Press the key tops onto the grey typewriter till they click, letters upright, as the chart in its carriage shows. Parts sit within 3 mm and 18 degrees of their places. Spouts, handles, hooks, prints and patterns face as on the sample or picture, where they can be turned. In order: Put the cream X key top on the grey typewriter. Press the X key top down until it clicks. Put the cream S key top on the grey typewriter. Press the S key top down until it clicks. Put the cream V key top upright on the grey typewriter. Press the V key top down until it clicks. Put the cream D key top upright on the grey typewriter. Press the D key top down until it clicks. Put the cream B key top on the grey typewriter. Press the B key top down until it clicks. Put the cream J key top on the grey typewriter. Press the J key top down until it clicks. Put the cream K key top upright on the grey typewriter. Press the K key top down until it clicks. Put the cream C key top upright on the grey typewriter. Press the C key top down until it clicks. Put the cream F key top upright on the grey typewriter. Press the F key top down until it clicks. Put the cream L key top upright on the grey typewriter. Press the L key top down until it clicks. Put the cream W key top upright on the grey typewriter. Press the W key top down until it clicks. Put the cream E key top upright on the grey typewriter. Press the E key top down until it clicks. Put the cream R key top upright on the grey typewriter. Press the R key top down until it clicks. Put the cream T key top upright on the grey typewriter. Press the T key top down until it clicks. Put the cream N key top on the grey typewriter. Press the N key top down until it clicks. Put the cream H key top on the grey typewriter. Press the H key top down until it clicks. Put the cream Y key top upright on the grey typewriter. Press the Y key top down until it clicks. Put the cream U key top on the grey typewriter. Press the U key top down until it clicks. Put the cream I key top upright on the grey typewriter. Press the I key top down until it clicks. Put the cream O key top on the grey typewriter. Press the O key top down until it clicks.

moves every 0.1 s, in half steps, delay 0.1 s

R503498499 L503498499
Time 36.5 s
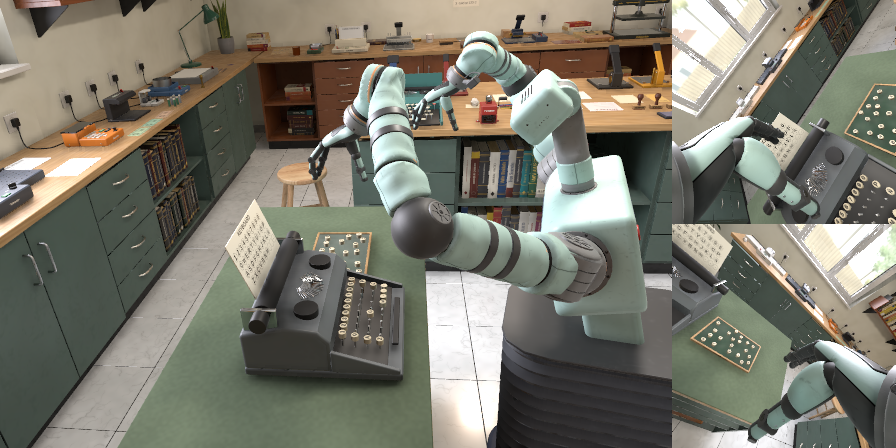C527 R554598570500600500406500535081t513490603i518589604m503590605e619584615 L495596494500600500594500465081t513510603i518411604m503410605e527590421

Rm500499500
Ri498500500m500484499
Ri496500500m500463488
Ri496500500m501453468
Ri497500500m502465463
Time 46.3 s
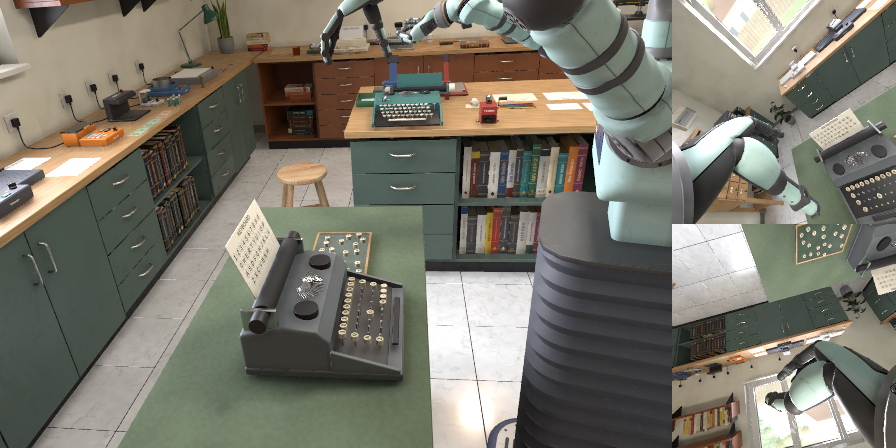C527 R542557633451514586434559453011t512522605i513555605m505537563e642563622 L506536473499600500599501516081t513510603i518411604m503410605e558510410

R530626498397528473500e488534498
R533606481406526473500e492530498
R533588472412524474500e492528498
R531566467422522477500e495528497
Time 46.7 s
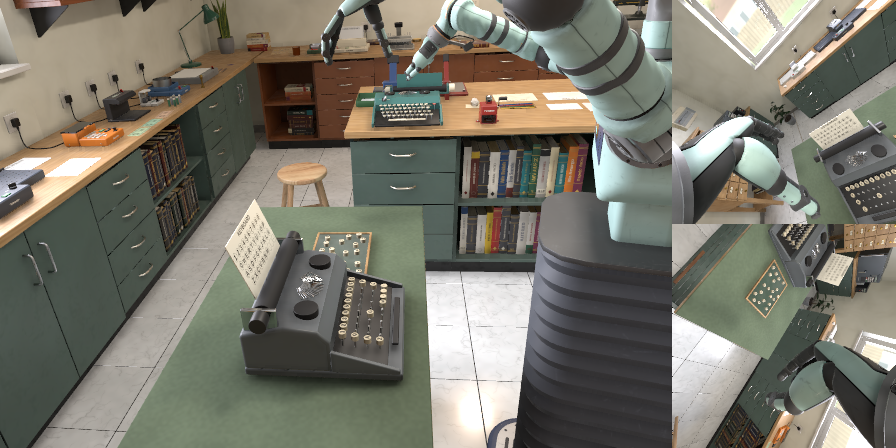C527 R549584629475577558431528433011t512522605i513555605m505537563e641570621 L507536473499600500599501516081t513510603i518411604m503410605e558510410

R528548467432518480500e495524497
R526534468440514480500e495518497
R522524471450512483500e495518497
R519516476459510488500e496516498
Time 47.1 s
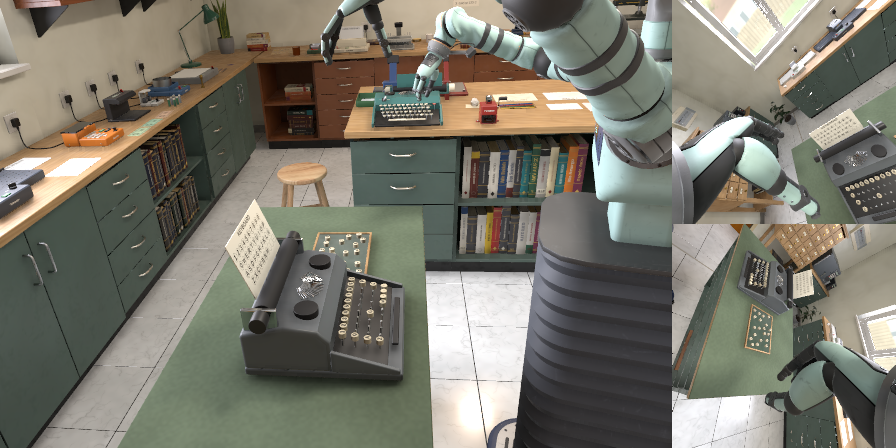C527 R555594622494598519425508434011t512522605i513555605m505537563e641575621 L507536473499600500599501516081t513510603i518411604m503410605e558510410

R515510481469508490500e496512498
R510504485477506492500e496508498
R507500490487502495500e496506498
R505498496495500497500
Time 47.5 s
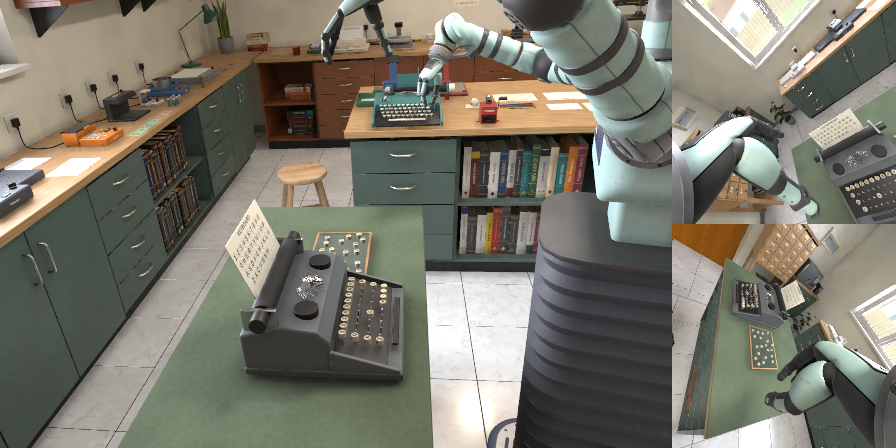C527 R558596618500600501423500436011t512522605i513555605m505537563e641577620 L507536473499600500599501516081t513510603i518411604m503410605e558510410

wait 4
R502496496
hold
hold
hold
B503504504
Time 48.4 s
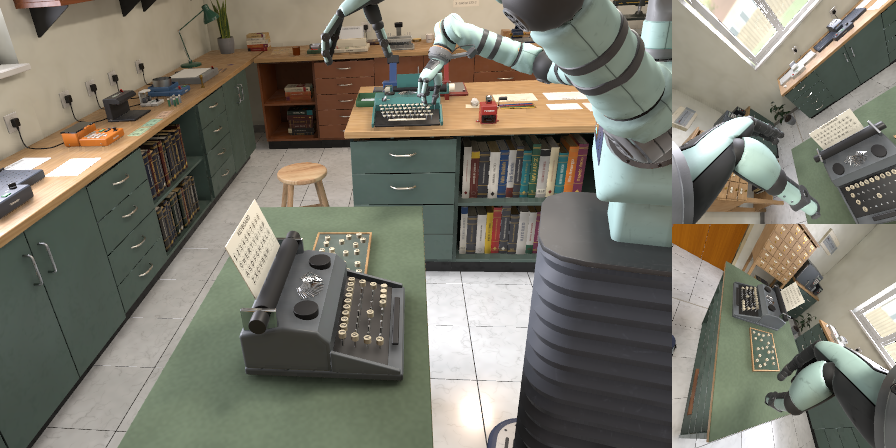C527 R558596618500600500423500436011t512522605i513555605m505537563e640577620 L507536473499600500599501516081t513510603i518411604m503410605e558510410

B511513514
L497500494501500498500 B520525527
B528535537
B533542543
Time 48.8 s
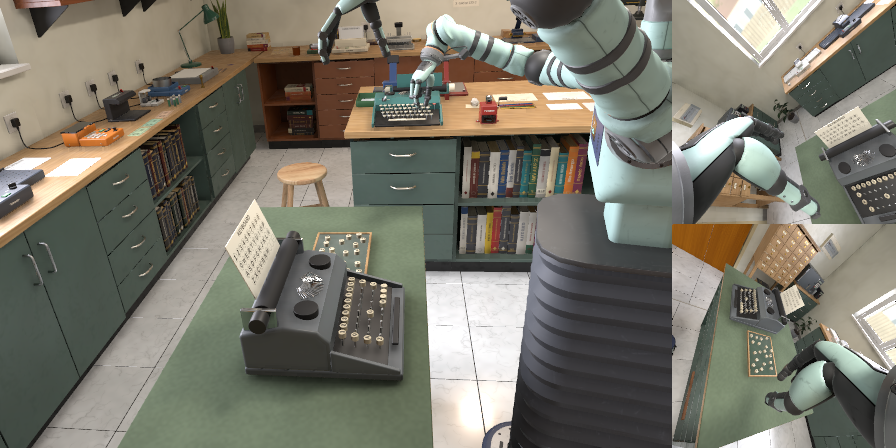C527 R544596610499600499427499432011t512522605i513555605m505537563e619576614 L502534463499600499598501522081t513510603i518411604m503410605e553511397

B534545547
B533544546
B530539541
B524530532
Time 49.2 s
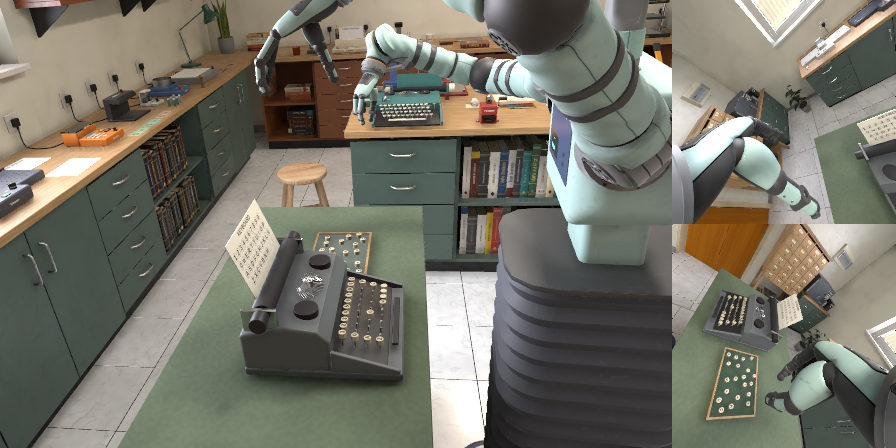C527 R504596579501600500437501422011t512522605i513555605m505537563e583576597 L482537427501600501594499535081t513510603i518411604m503410605e547510374

L521488511 B516520521
B506508509
R508500511
hold
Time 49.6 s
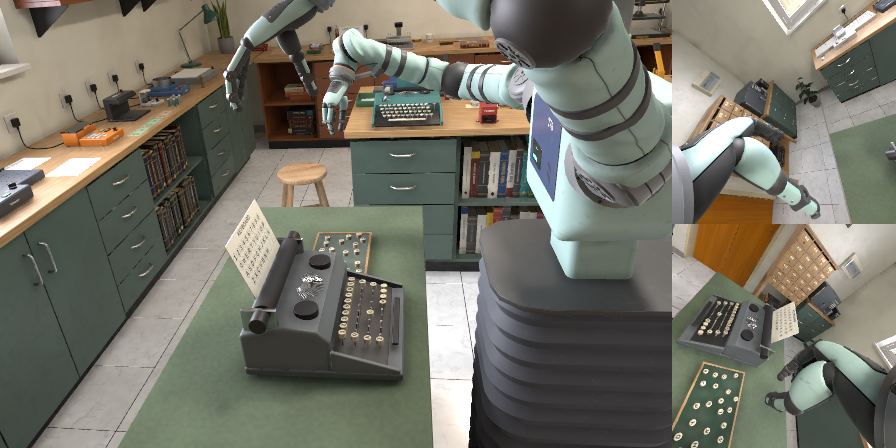C527 R493595567501600501441501419011t512522605i513555605m505537563e574576592 L479536414500600501592500540081t513510603i518411604m503410605e546510367

hold
hold
hold
hold
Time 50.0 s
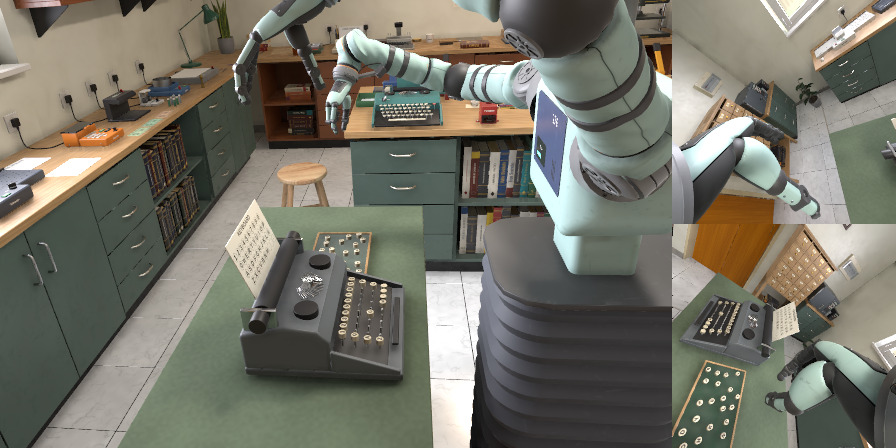C527 R494596569500600500441500419011t512522605i513555605m505537563e573577591 L480535417500600500592500540081t513510603i518411604m503410605e545510367

hold
hold
hold
R498516499500494500500
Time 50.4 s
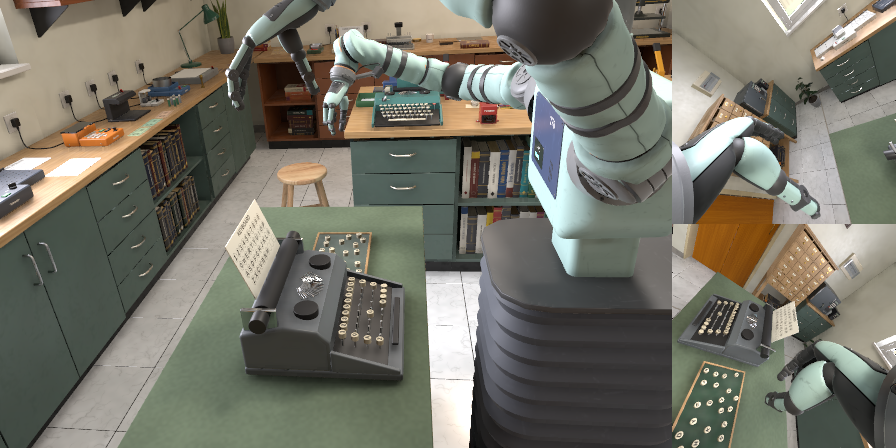C527 R493596568500600500441500419011t512522605i513555605m505537563e573577591 L480536416500600500592500540081t513510603i518411604m503410605e546510367

R490538493500484500500
R481562488500476500500
R476582485500468500500
R474596484502462501500
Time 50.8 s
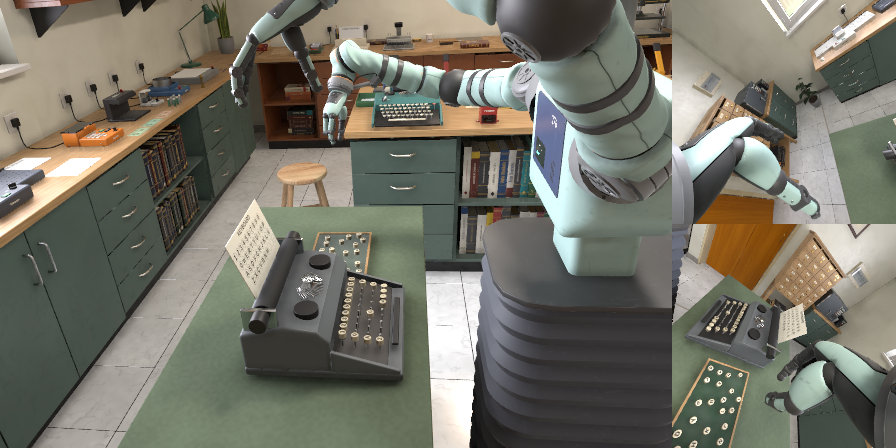C527 R491607568500600500453500412011t512522605i513555605m505537563e567584587 L480535416500600500592500540081t513510603i518411604m503410605e545510367

R474600484502460501500
R478588486500464500500
R483572489501472503500
R489550490501480503500
